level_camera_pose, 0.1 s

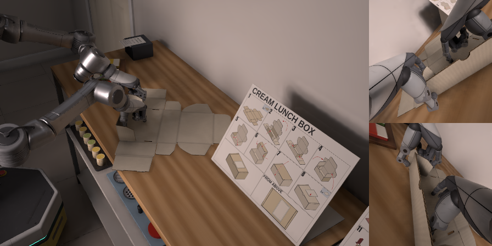R -186 903 1174, 1 100 0, 63 -1 77, 63, tips 10 -4 133, 16 104 135, 7 47 70, -11 46 62. L -201 886 1301, 19 98 -2, -98 19 9, 32, tips 14 -17 124, 17 -82 122, 7 -47 80, -10 -43 71. Base. Camera 920, 0 60 80, 100 0 0
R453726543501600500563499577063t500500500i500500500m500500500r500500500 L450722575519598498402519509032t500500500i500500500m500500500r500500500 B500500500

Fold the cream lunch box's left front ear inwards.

R453729543500600500563500577048t500505501i500497501m500501501r500500502 L450721572516599498402516508025t501496498i500504501
